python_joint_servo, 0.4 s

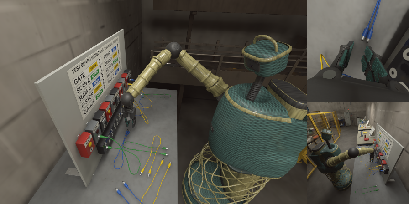R joints 127 16 45 95 -55 -65 152, 763 -37 60, -1 -10 -99, 99 -11 0, 33. Torso joints 487. Base. Camera 539 746 831, 6 -81 -58, -100 -10 2
arm.servo_j([2.208, 0.280, 0.778, 1.663, -0.966, -1.130, 2.651])
arm.gripper.move(0.033)
torso.move(0.487)
base.move(0.000, 0.000, 0.000)

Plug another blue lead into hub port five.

arm.servo_j([2.204, 0.288, 0.759, 1.680, -0.976, -1.103, 2.659])
arm.gripper.move(0.020)
